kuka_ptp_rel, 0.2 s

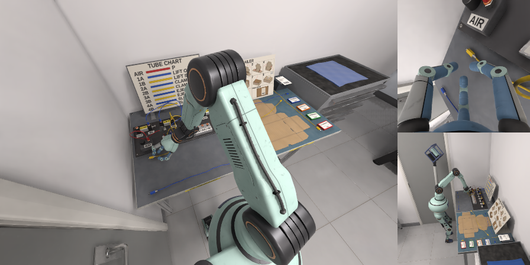R joints -12 42 115 87 45 25, 435 277 60, 4 74 -67, -4 -67 -74, 27, tips 0 -21 146, 18 11 146, -19 11 146. Torso joints 315. Base. Head -20 53. Camera 38 185 709, 56 -21 -80, -34 -94 0

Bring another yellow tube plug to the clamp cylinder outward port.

PTP_REL {A1 -0.45, A2 0.44, A3 -0.33, A4 1.01, A5 -0.34, A6 -0.14}
GRIP(26.3)
